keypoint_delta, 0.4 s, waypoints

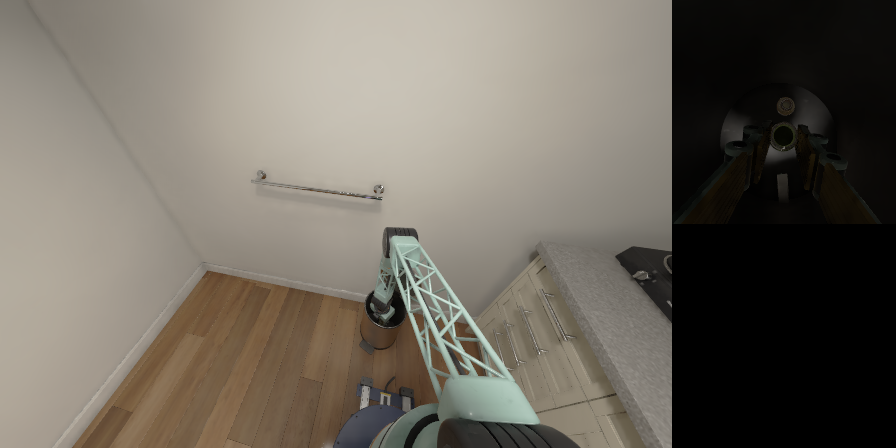R 305 1444 632, 18 97 14, 64 -1 -77, 33. Base. Camera 1604, 0 69 73, 100 0 0

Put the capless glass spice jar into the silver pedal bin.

R502523501520499478478500528 B500500500
